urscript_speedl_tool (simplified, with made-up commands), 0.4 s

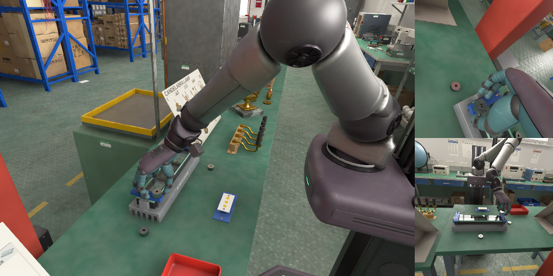R -119 460 511, 1 100 0, -95 0 -32, 37, tips 16 21 125, 24 73 125, 6 73 126, -10 41 66, -21 39 59. Base. Camera 1376, 2 49 87, 100 -4 0

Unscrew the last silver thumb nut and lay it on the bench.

speedl(in_tool([-0.001, -0.002, 0.001, 0.01, 0.01, 0.77]), a=5)
rq_move(155)
set_thumb([0.000, 0.000, 0.000])
set_index([0.000, 0.000, 0.000])
set_middle([0.000, 0.000, 0.000])
set_ring([0.000, 0.000, 0.000])
set_little([0.000, 0.000, 0.000])
set_base([0.000, 0.000, 0.000])
